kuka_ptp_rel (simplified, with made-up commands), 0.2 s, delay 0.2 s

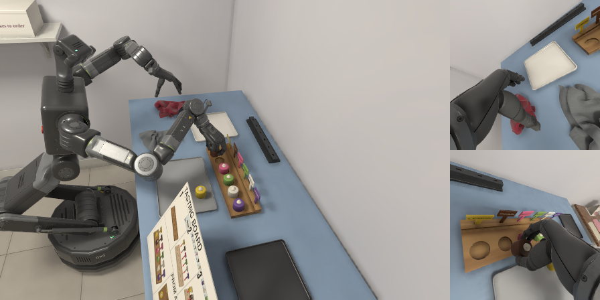R joints 88 45 -52 88 39 -110 71, 613 -369 916, -1 0 -100, 64 -77 -1, 37, tips 15 21 125, 24 72 125, 6 73 125, -10 40 64, -22 39 58. L joints 123 17 -79 99 76 -98 80, 505 -9 1021, 0 0 -100, -100 0 0, 96, tips 15 12 123, 21 -106 124, 4 -106 125, -13 -107 122, -28 -104 102. Torso joints 158. Base. Camera 209 -1259 1770, 34 67 -66, 91 -40 7

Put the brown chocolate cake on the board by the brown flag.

R: PTP_REL {A1 -1.21, A2 -0.43, A3 -0.23, A4 -0.72, A5 -0.73, A6 1.33, A7 0.53}
R: GRIP(20.5)
R: SET_ring({ring_x 0.3, ring_y 0.9, ring_z -1.4})
R: SET_little({little_x 0.6, little_y 1.2, little_z -1.3})
